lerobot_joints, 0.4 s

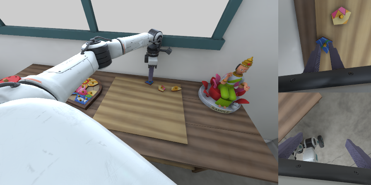R joints -3 106 13 126 -71 89 -117, 321 -366 184, 0 0 -100, -42 -91 0, 128. L joints 83 28 -81 45 -98 89 -41, 624 302 55, 0 0 -100, -85 -53 0, 24. Torso joints 328. Base. Head 36 47. Camera 135 46 496, 55 40 -73, 58 -81 0
{"right_j1.pos": -2.5, "right_j2.pos": 106.1, "right_j3.pos": 13.5, "right_j4.pos": 126.3, "right_j5.pos": -70.7, "right_j6.pos": 88.9, "right_j7.pos": -116.5, "right_grip.pos": 100, "left_j1.pos": 83.0, "left_j2.pos": 27.8, "left_j3.pos": -81.4, "left_j4.pos": 44.8, "left_j5.pos": -98.2, "left_j6.pos": 89.4, "left_j7.pos": -41.1, "left_grip.pos": 19, "t1.pos": 327.8, "forward.pos": 0.0, "left.pos": 0.0, "turn_left.pos": 0.0, "pan.pos": 35.6, "tilt.pos": 47.0}

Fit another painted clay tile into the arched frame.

{"right_j1.pos": -2.5, "right_j2.pos": 106.0, "right_j3.pos": 13.4, "right_j4.pos": 126.3, "right_j5.pos": -70.7, "right_j6.pos": 88.9, "right_j7.pos": -116.5, "right_grip.pos": 100, "left_j1.pos": 81.4, "left_j2.pos": 27.7, "left_j3.pos": -81.7, "left_j4.pos": 44.4, "left_j5.pos": -98.5, "left_j6.pos": 87.7, "left_j7.pos": -41.2, "left_grip.pos": 19, "t1.pos": 327.8, "forward.pos": 0.0, "left.pos": 0.0, "turn_left.pos": 0.0, "pan.pos": 35.5, "tilt.pos": 47.0}
